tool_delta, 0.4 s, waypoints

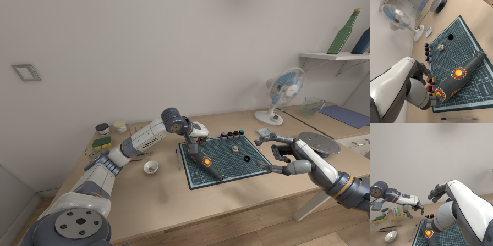R 215 265 241, -82 40 41, 17 -51 84, 46, tips 15 16 124, 23 77 125, 6 78 125, -10 40 66, -21 39 60. L 54 384 402, -5 96 28, -89 9 -45, 28, tips 15 -16 124, 15 -76 125, 6 -43 74, -10 -40 65, -21 -39 59. Camera 543, 0 56 83, 100 0 0

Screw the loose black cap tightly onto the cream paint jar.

R409492457492498490502t500499500i500501500m500500500r500500500l500500500 L577361550514481543502t500501500i500497501m500500500r500500500l500500501
